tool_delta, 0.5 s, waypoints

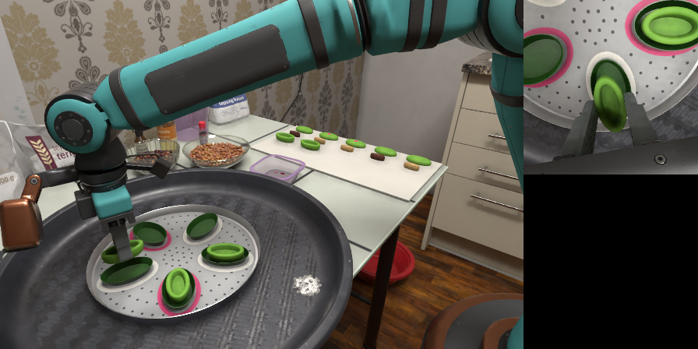R -239 377 469, 0 100 1, 51 1 -86, 31. Camera 449, -1 46 89, 100 2 0

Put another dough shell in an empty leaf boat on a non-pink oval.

R498501510500500499497
